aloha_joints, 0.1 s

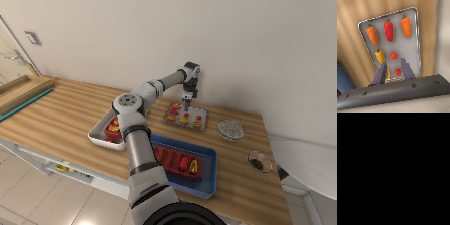R joints -45 95 92 74 84 90 63, 850 79 54, -1 -1 -100, 100 -3 -1, 39. Torso joints 674. Base. Head 16 43. Camera 250 22 561, 70 20 -68, 27 -96 0
[-0.777, 1.659, 1.598, 1.291, 1.471, 1.571, 1.091, 0.35, 0.674, 0.000, 0.000, 0.000, 0.273, 0.749]

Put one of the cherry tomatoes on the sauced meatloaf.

[-0.779, 1.656, 1.601, 1.297, 1.476, 1.564, 1.086, 0.35, 0.674, 0.000, 0.000, 0.000, 0.272, 0.749]
